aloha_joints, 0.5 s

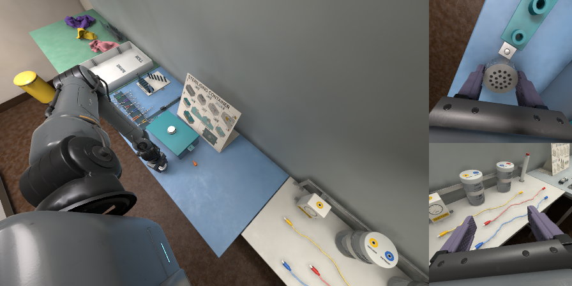R joints -54 8 -19 137 49 -7 165, 276 -325 280, 81 -48 -35, -43 -88 21, 94. L joints 18 81 -100 102 -9 -21 35, 100 473 20, 0 0 -100, 86 50 0, 57. Torso joints 675. Base. Head 57 64. Camera 194 52 927, 24 37 -90, 84 -55 0
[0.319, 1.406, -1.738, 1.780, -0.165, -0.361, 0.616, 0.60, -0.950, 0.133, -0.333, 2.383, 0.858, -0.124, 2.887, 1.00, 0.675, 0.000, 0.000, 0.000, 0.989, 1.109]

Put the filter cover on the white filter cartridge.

[0.330, 1.487, -1.720, 1.877, -0.194, -0.377, 0.614, 0.50, -0.950, 0.134, -0.333, 2.383, 0.858, -0.124, 2.887, 1.00, 0.675, 0.000, 0.000, 0.001, 0.988, 1.109]
